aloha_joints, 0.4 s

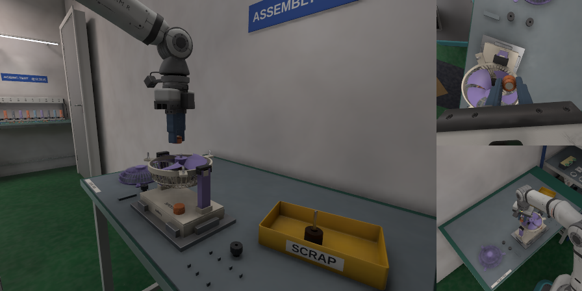R joints 25 16 100 0 65 -123, 508 -204 187, 0 1 -100, 99 14 0, 24. Torso joints 372. Base. Camera 98 -593 275, 83 53 -19, 54 -84 1
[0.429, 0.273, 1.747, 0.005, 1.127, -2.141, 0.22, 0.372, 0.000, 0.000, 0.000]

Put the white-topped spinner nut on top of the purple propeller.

[0.554, 0.250, 1.796, -0.003, 1.102, -2.817, 0.13, 0.372, 0.000, 0.000, 0.000]
